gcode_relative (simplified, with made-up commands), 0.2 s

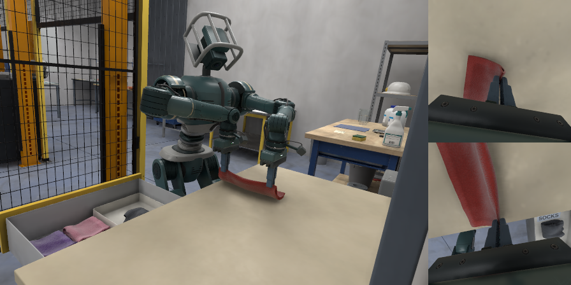R 321 -115 227, 0 0 -100, 21 -98 0, 4. L 514 -78 228, 0 1 -100, 21 -98 -1, 5. Base. Camera 1024 -820 568, -72 65 -24, 66 75 8

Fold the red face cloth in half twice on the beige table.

T1 G91 G1 X3.0 Y-13.7 Z-10.5 A0.0 B0.0 C0.0 S0.0
T2 G91 G1 X2.8 Y-12.9 Z-10.7 A0.0 B0.0 C0.0 S6.2
